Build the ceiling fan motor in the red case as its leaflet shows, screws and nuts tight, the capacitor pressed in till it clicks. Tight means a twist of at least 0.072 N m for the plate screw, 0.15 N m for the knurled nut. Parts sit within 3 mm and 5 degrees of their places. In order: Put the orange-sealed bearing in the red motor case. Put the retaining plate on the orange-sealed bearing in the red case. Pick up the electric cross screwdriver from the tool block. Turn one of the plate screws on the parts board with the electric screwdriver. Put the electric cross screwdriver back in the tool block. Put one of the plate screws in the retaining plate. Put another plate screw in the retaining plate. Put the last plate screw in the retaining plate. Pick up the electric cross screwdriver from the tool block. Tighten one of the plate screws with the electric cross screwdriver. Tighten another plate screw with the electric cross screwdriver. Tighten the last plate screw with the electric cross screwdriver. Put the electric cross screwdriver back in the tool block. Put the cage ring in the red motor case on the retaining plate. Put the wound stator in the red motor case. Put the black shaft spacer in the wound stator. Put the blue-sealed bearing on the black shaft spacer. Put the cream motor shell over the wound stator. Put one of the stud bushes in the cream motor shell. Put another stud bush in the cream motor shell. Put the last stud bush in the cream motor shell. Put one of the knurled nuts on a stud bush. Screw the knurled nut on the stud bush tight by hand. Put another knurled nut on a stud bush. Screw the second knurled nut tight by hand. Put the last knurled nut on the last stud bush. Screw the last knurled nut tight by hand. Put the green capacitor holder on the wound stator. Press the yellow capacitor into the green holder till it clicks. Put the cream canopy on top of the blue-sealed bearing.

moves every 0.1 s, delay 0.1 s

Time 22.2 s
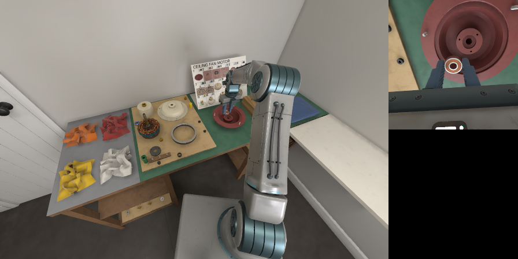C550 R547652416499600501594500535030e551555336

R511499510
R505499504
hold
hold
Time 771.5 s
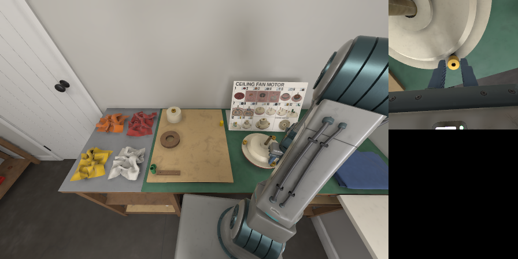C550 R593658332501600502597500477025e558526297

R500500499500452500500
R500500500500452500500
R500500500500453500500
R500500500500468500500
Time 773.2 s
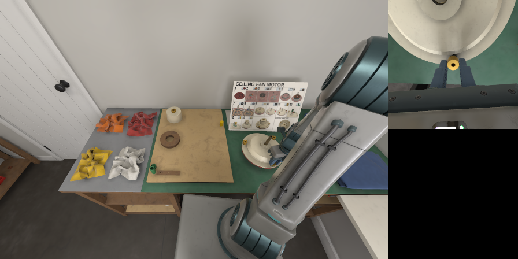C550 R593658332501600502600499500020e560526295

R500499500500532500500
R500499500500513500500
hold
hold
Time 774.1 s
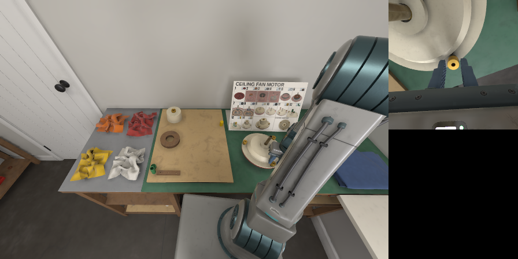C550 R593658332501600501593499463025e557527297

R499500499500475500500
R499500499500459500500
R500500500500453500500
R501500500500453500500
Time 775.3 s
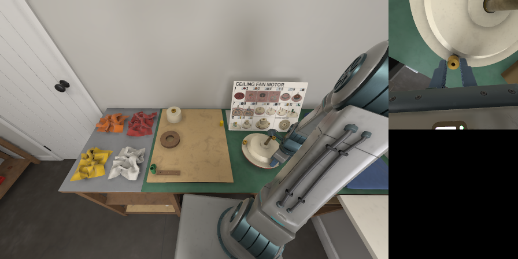C550 R592658331499600502578499562020e563526292

hold
R500500500500507500500
R500500500500525500500
R500500500500540500500
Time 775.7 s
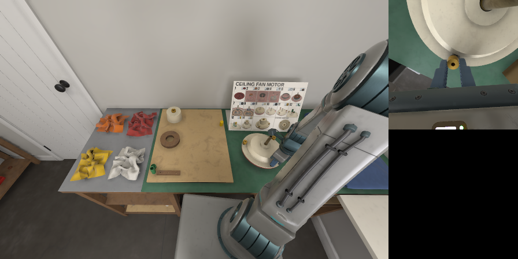C550 R592658331500600502583499556020e563526292

R500500500500546500500
R500500500500547500500
R500500500500547500500
R500500500500540500514
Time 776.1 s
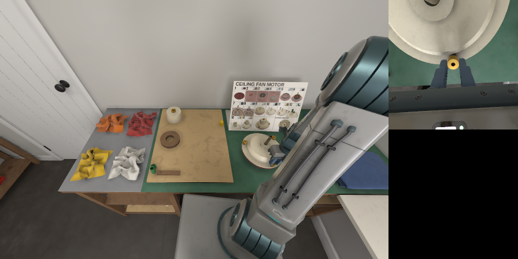C550 R593658331501600502600499491020e560526295

R500500500500523500506
hold
hold
R500500500500492500500
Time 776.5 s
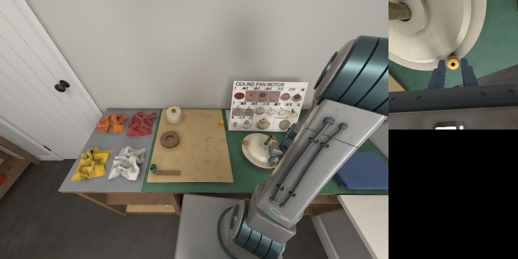C550 R593658332501600501593499463026e558526297

R500500500500474500500
R500500500500460500500
R500500500500454500500e506499495
R499500500500453500500e506499496
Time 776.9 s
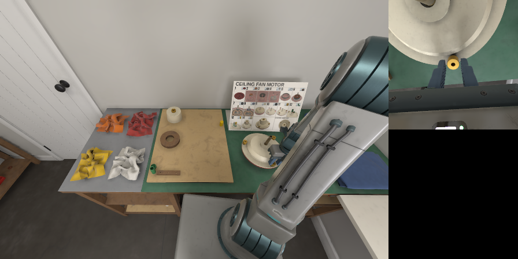C550 R592658331500600502600499504026e559526295

R499500500500453500500e507499494
R500500500500460500500e506500494
R501499500500478500500
hold
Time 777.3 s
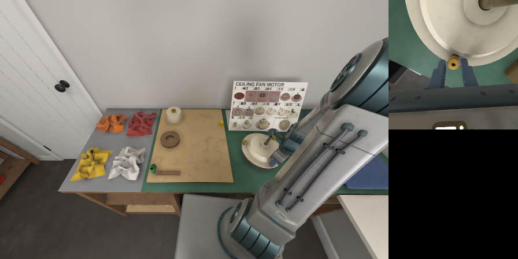C550 R592658331499600502580499560026e562526293

R500500500
R500501500500500500474
hold
hold
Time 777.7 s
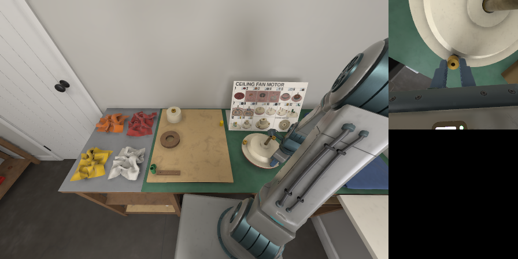C550 R592658331499600502578499562020e562526293

hold
R500500500500507500500
R500500500500525500500
R500500500500540500500
R500500500500546500500
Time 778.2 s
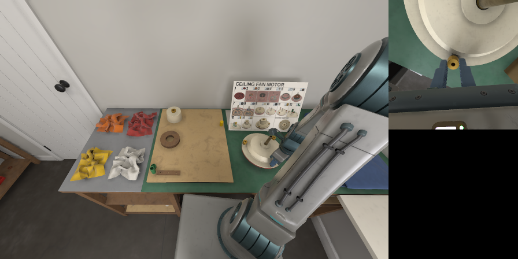C550 R592658331500600502587499549020e561526293

R500500500500547500500
R500500500500547500500
R500500500500539500500
R500500500500522500500
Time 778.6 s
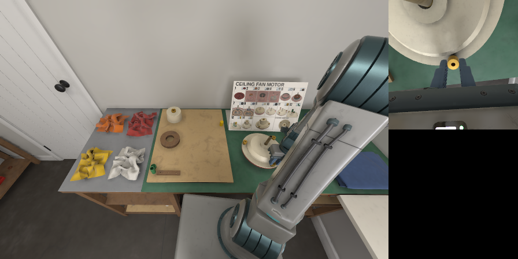C550 R593658332501600502598499483020e558526296

hold
hold
hold
hold
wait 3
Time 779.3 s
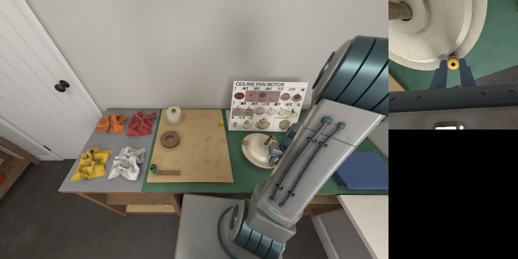C550 R593658332501600501593499464020e557527297

R500501500500500500514
R500501500500500500506
R500500500
hold
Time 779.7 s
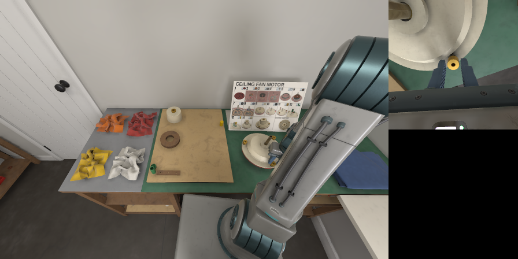C550 R593658332501600501593499464026e557527297

R500500500500497500500
R500500500500489500500
R500500500500482500500
R500501500500479500500
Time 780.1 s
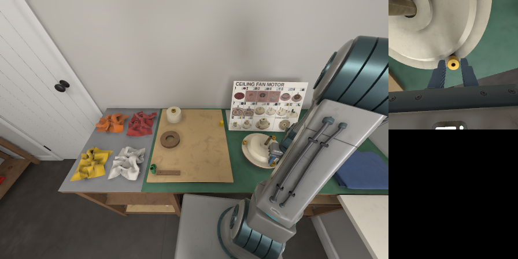C550 R593658332501600501597499474026e558527297

R500501500500479500500
R500501500500479500500
R500501499500480500500
R500501499500480500500
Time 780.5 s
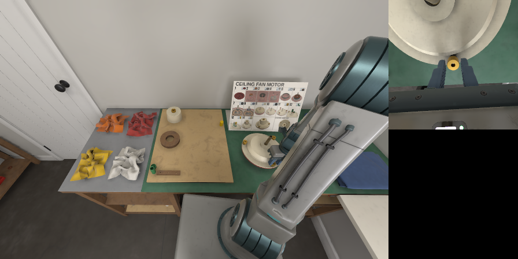C550 R592658332501600502600499505026e559527296

R500501500500479500500
R500500500500479500500
R500500500500480500500
R500500500500480500500
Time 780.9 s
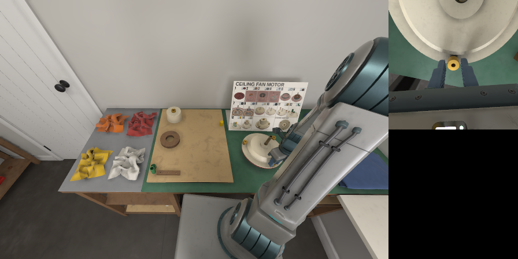C550 R592659331500600502594499535026e561527294

R500500500500483500500
R500500500500490500500
hold
hold
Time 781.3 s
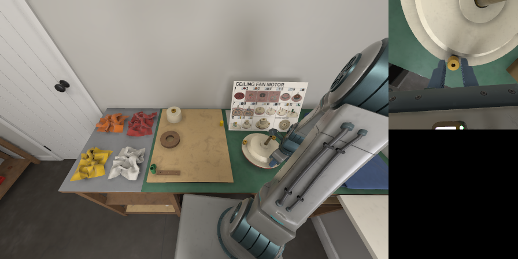C550 R592659331500600502585499553026e562527293

R500500500500501500474
hold
hold
hold
R500500500500502501500
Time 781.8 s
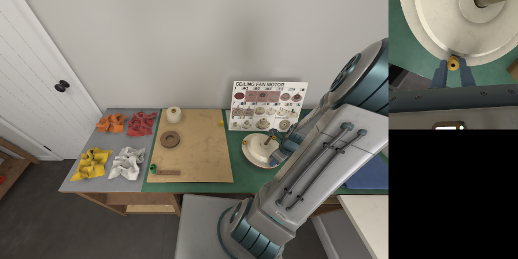C550 R592659331500600502585499552020e562527293

R500500500500506500500
R500500499500509500500
R500500499500510500500
R500500499500511500500
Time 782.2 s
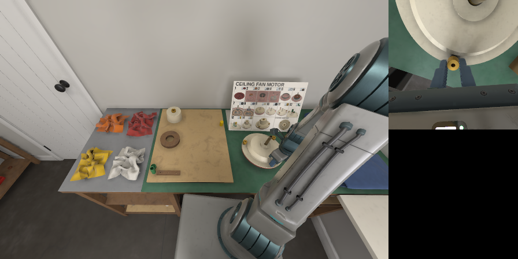C550 R592659331500600502590499544020e562527294

R500500500500511500500
R500500500500511500500
R500500500500511500500
R500500500500511500500
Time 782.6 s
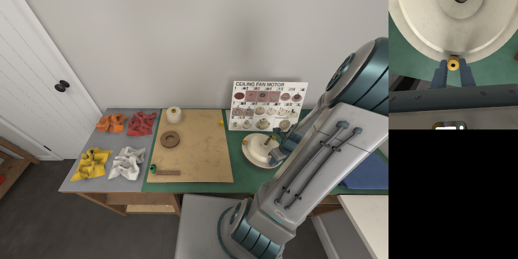C550 R592659331500600502596499529020e562527294

R500500500500511500500
R499500500500511500500
R499500500500511500500
R499500500500511500500
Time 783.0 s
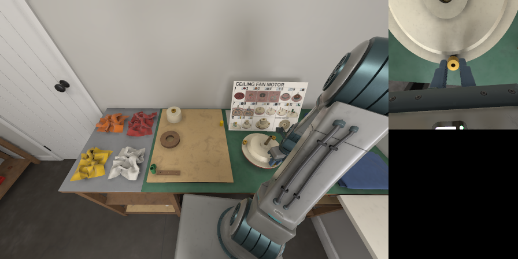C550 R592659331500600502599499513020e560527295

R500500500500510500500
R500500500500510500500
R500499501500511500500
R500499501500511500500
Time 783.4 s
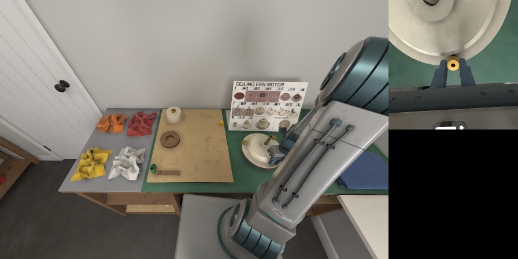C550 R592659331501600502600500498020e560527296

R500499501500511500500
R500500501500511500500
R500500501500511500500
R500500501500509500500
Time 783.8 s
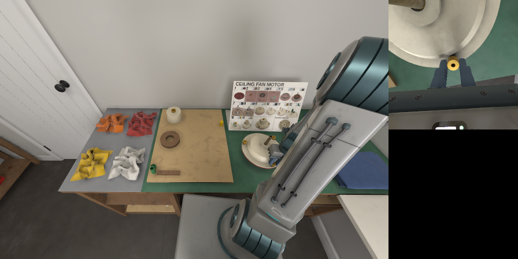C550 R593659332501600502598500481020e559527297

hold
hold
R500500501500500500514
R500500501500500500505
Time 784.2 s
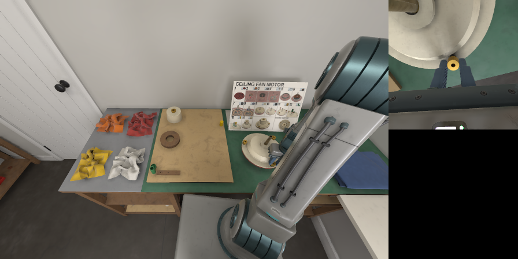C550 R593659332501600501597499475023e559527297

hold
hold
hold
R500500500500494500500
R500500500500487500500
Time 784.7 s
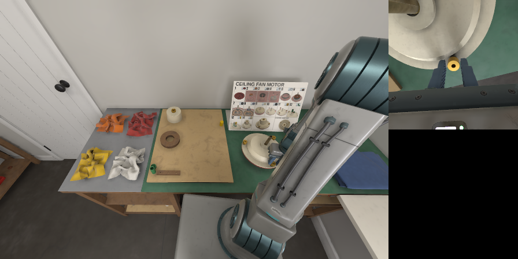C550 R593659332501600501597499475025e559527297

R500500499500483500500
R500500499500482500500
R500500499500482500500
R500500500500482500500
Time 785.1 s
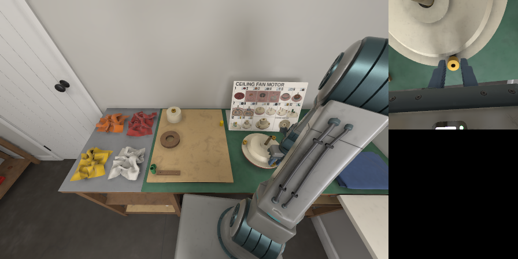C550 R593659331501600501600499497025e560527296

R500500500500482500500
R500499500500482500500
R500499500500482500500
R500500500500482500500
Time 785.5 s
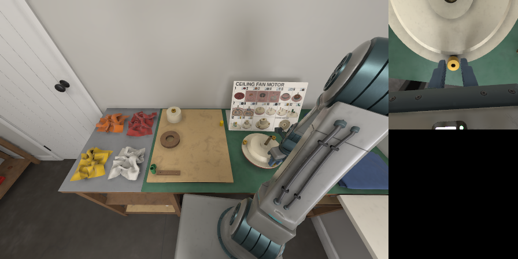C550 R592659331500600502597499524025e561527295

R500500500500482500500
R500500500500482500500
R500500500500488500500
hold
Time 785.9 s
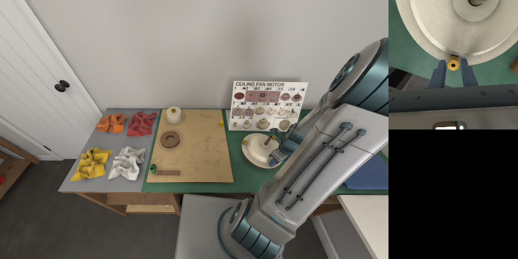C550 R592659331500600502587499549025e562527294

hold
R500500500500500500474
hold
hold
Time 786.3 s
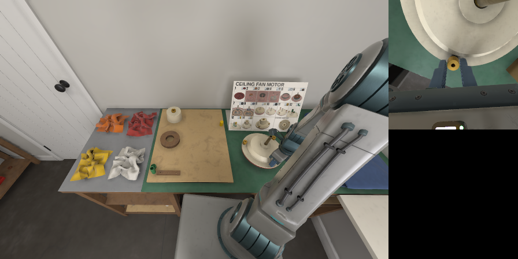C550 R592659331500600501585499552021e563527293

hold
hold
R500500500500504500500
R500499500500508500500
R500499500500510500500
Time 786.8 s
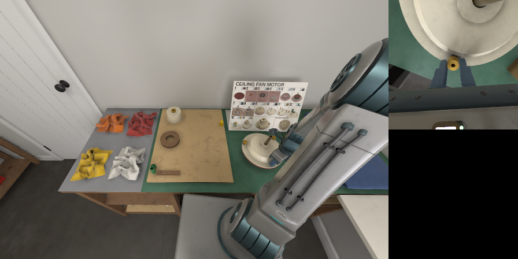C550 R592659331500600501587499549020e563527294

R500499500500511500500
R500500500500511500500
R500500500500511500500
R500500500500511500500
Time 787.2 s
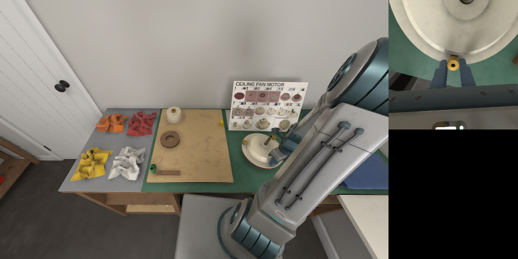C550 R592659331500600501594499535020e562527294

R500500500500511500500
R500500500500511500500
R500500500500511500500
R500500500500511500500
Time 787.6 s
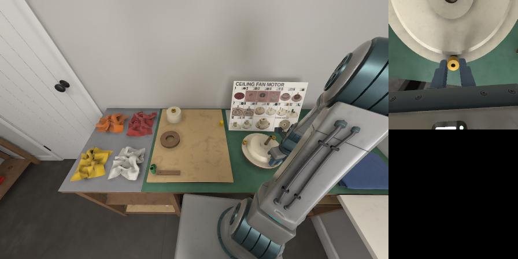C550 R592659331500600501598499519020e561527295

R500500500500510500500
R500500500500510500500
R500500500500511500500
R500500500500511500500
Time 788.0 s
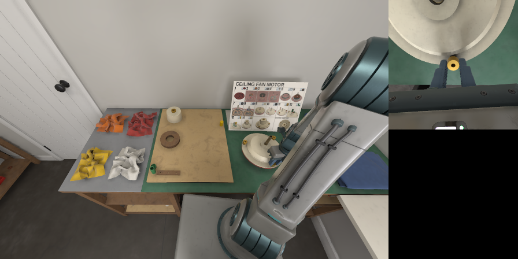C550 R592659331500600501600500504020e560527295

R500500500500511500500
R500500500500511500500
R500500500500511500500
R500500500500511500500
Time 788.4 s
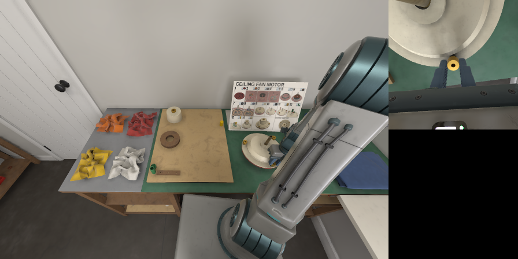C550 R593659331501600501599500487020e560527296

R500500500500510500500
R500500500500507500500
hold
hold
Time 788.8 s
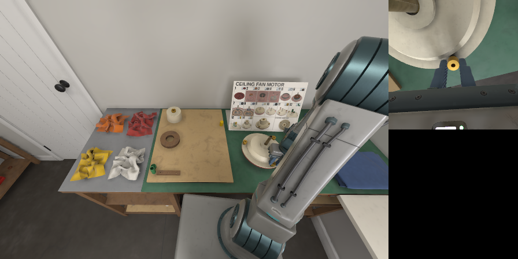C550 R593659332501600501597499475020e559527297

R500500500500500500515
R500500500500500500505
hold
hold
